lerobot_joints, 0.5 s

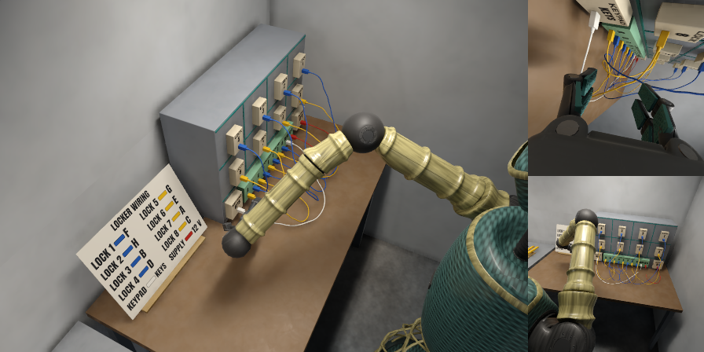R joints 121 -11 42 82 -79 -106 61, 778 25 162, 19 -89 -42, 2 -42 91, 70. Torso joints 546. Base. Camera 295 818 1265, 36 -61 -71, -86 -51 0
{"j1.pos": 121.3, "j2.pos": -10.8, "j3.pos": 42.3, "j4.pos": 81.9, "j5.pos": -79.1, "j6.pos": -105.9, "j7.pos": 60.5, "grip.pos": 62, "t1.pos": 545.8, "forward.pos": 0.0, "left.pos": 0.0, "turn_left.pos": 0.0}

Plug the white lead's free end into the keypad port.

{"j1.pos": 132.6, "j2.pos": -0.1, "j3.pos": 49.6, "j4.pos": 97.2, "j5.pos": -68.7, "j6.pos": -93.4, "j7.pos": 66.8, "grip.pos": 62, "t1.pos": 546.9, "forward.pos": 0.0, "left.pos": 0.0, "turn_left.pos": 0.0}
